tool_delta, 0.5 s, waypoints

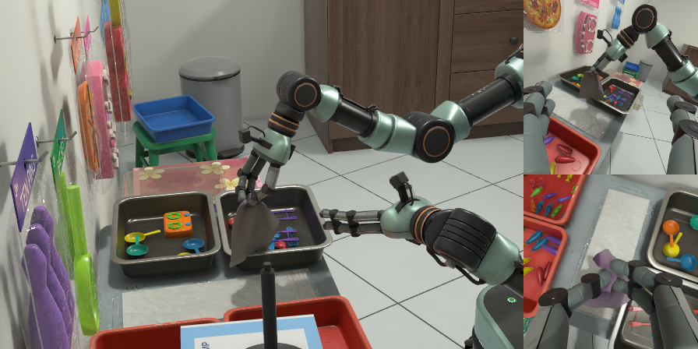R -52 720 1468, -44 87 -24, -50 -1 87, 0, tips 0 -7 143, 12 8 145, -12 8 144. L 147 622 1248, -53 13 84, 82 -19 54, 126, tips 0 75 145, 12 -74 147, -12 -74 147. Camera 1329, -2 41 91, 100 4 0

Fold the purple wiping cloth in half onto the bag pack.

R489477507504492495500t500506497i500494498m500495498 L500500500500500500500
